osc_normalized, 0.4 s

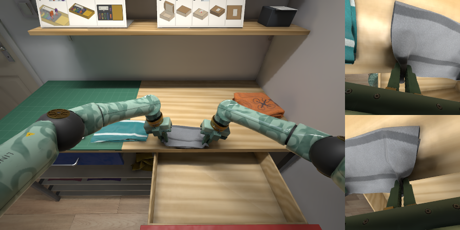R 562 -152 815, 3 25 -97, -10 -96 -25, 6. L 578 40 815, -3 -24 -97, -9 -97 24, 11. Base. Head 0 43. Camera 153 0 1370, 73 0 -68, 0 -100 0

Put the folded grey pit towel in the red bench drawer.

[-0.008, 0.003, 0.200, -0.009, -0.003, 0.016, 0.89, -0.014, -0.001, 0.188, -0.002, 0.005, 0.008, 0.84, 0.000, 0.000, 0.000, 0.000, 0.000]
